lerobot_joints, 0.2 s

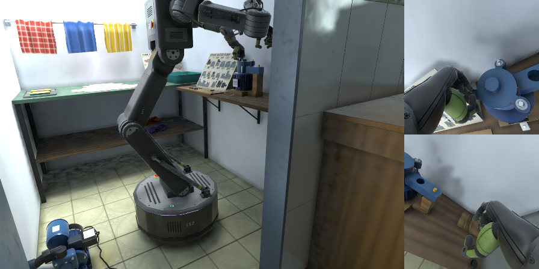R joints 63 50 -53 123 52 -90 52, 473 -184 1036, 0 0 -100, 99 14 0, 23, tips 17 21 106, 17 73 107, 6 44 74, -10 40 66, -21 39 60. L joints 98 38 -109 108 53 -77 97, 524 161 970, -1 1 -100, -95 -31 0, 2, tips 18 -34 106, 18 -59 107, 7 -43 69, -10 -41 61, -21 -39 55. Torso joints 457. Base. Camera -329 -1296 1027, 35 88 -32, 93 -38 -3
{"right_j1.pos": 62.7, "right_j2.pos": 50.4, "right_j3.pos": -53.3, "right_j4.pos": 122.8, "right_j5.pos": 52.1, "right_j6.pos": -89.5, "right_j7.pos": 51.9, "right_grip.pos": 24, "right_thumb_x.pos": 16.8, "right_thumb_y.pos": 20.5, "right_thumb_z.pos": 106.1, "right_index_x.pos": 16.9, "right_index_y.pos": 73.2, "right_index_z.pos": 107.3, "right_middle_x.pos": 6.2, "right_middle_y.pos": 43.8, "right_middle_z.pos": 74.3, "right_ring_x.pos": -9.7, "right_ring_y.pos": 39.9, "right_ring_z.pos": 65.8, "right_little_x.pos": -20.9, "right_little_y.pos": 39.2, "right_little_z.pos": 59.7, "left_j1.pos": 97.6, "left_j2.pos": 38.0, "left_j3.pos": -108.8, "left_j4.pos": 108.5, "left_j5.pos": 53.3, "left_j6.pos": -76.7, "left_j7.pos": 97.2, "left_grip.pos": 2, "left_thumb_x.pos": 18.2, "left_thumb_y.pos": -34.5, "left_thumb_z.pos": 105.6, "left_index_x.pos": 18.4, "left_index_y.pos": -58.8, "left_index_z.pos": 106.7, "left_middle_x.pos": 6.6, "left_middle_y.pos": -43.4, "left_middle_z.pos": 68.7, "left_ring_x.pos": -9.9, "left_ring_y.pos": -40.6, "left_ring_z.pos": 61.3, "left_little_x.pos": -20.6, "left_little_y.pos": -39.2, "left_little_z.pos": 55.1, "t1.pos": 456.6, "forward.pos": 0.0, "left.pos": 0.0, "turn_left.pos": 0.0}

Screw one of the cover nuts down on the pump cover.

{"right_j1.pos": 62.7, "right_j2.pos": 50.3, "right_j3.pos": -53.4, "right_j4.pos": 122.6, "right_j5.pos": 52.0, "right_j6.pos": -89.5, "right_j7.pos": 51.8, "right_grip.pos": 25, "right_thumb_x.pos": 16.8, "right_thumb_y.pos": 20.5, "right_thumb_z.pos": 106.2, "right_index_x.pos": 16.6, "right_index_y.pos": 74.0, "right_index_z.pos": 107.6, "right_middle_x.pos": 6.2, "right_middle_y.pos": 43.9, "right_middle_z.pos": 74.4, "right_ring_x.pos": -9.7, "right_ring_y.pos": 39.9, "right_ring_z.pos": 65.6, "right_little_x.pos": -20.6, "right_little_y.pos": 39.2, "right_little_z.pos": 59.9, "left_j1.pos": 99.1, "left_j2.pos": 45.4, "left_j3.pos": -111.0, "left_j4.pos": 109.0, "left_j5.pos": 55.6, "left_j6.pos": -56.2, "left_j7.pos": 69.0, "left_grip.pos": 0, "left_thumb_x.pos": 17.8, "left_thumb_y.pos": -41.1, "left_thumb_z.pos": 102.5, "left_index_x.pos": 19.4, "left_index_y.pos": -52.9, "left_index_z.pos": 104.5, "left_middle_x.pos": 6.6, "left_middle_y.pos": -43.4, "left_middle_z.pos": 65.7, "left_ring_x.pos": -9.9, "left_ring_y.pos": -40.6, "left_ring_z.pos": 58.3, "left_little_x.pos": -20.6, "left_little_y.pos": -39.2, "left_little_z.pos": 53.1, "t1.pos": 456.6, "forward.pos": 0.0, "left.pos": 0.0, "turn_left.pos": 0.0}
